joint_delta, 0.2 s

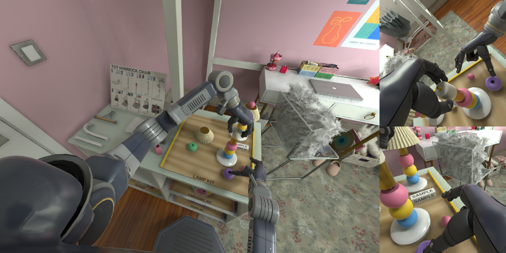R joints 31 -27 -33 117 -16 -37 55, 432 -121 90, 50 45 -74, 73 -67 9, 96, tips 15 -12 123, 24 104 125, 6 106 125, -10 40 66, -22 39 60. L joints 5 65 -47 69 74 -89 -42, 498 -46 234, -1 0 -100, 3 100 0, 35, tips 15 -23 124, 24 -73 125, 6 -72 125, -10 -43 56, -22 -42 51. Torso joints 578. Base. Camera 94 37 678, 63 20 -75, 31 -95 1

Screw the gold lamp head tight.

R499501502499502500499499t500500500i500502500m500500500r499500500l500500500 L528454477640334549814503t500503500i500499500m500498500r500500500l500500500 B500500500
